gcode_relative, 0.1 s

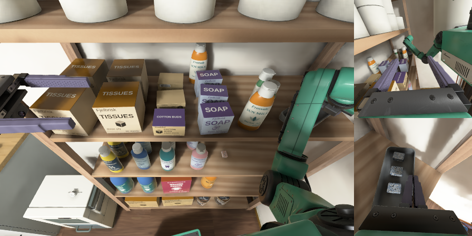R 361 -596 364, 21 -64 -74, -95 -32 2, 3. L 348 108 563, -13 -99 -7, -99 13 -7, 80. Camera 130 -17 734, 64 -14 -75, -21 -98 0

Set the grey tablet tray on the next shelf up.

T1 G91 G1 X8.2 Y-3.1 Z-1.1 A0.0 B-0.1 C1.5 S0.0
T2 G91 G1 X0.0 Y-0.4 Z0.0
